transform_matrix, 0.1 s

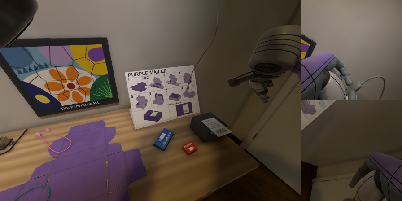R 526 -388 252, -8 -60 -80, 96 -27 10, 14, tips 15 27 124, 15 67 126, 6 44 74, -10 40 66. L 558 -120 532, 67 -61 -42, -67 -74 0, 4, tips 18 -33 106, 19 -60 108, 7 -45 63, -10 -43 56. Base. Head 0 33. Camera 200 -2 441, 84 0 -54, 0 -100 0
right matrix: 0.278 0.957 -0.081 0.526 0.756 -0.270 -0.597 -0.388 -0.593 0.105 -0.798 0.252; gripper: 0.014; thumb: 0.015 0.027 0.124; index: 0.015 0.067 0.126; middle: 0.006 0.044 0.074; ring: -0.010 0.040 0.066
left matrix: 0.312 -0.672 0.672 0.558 -0.281 -0.741 -0.610 -0.120 0.907 0.002 -0.420 0.532; gripper: 0.004; thumb: 0.018 -0.033 0.106; index: 0.019 -0.060 0.108; middle: 0.007 -0.045 0.063; ring: -0.010 -0.043 0.056
base: 0.000 0.000 0.000
head: -0.001 0.571

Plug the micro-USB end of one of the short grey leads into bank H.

right matrix: 0.279 0.957 -0.081 0.526 0.755 -0.270 -0.598 -0.387 -0.594 0.105 -0.798 0.252; thumb: 0.016 0.027 0.124; index: 0.016 0.067 0.126; ring: -0.010 0.041 0.067
left matrix: 0.312 -0.672 0.672 0.557 -0.280 -0.741 -0.611 -0.119 0.908 0.003 -0.419 0.532; gripper: 0.000; thumb: 0.019 -0.042 0.103; index: 0.020 -0.051 0.103
base: -0.003 0.010 0.006
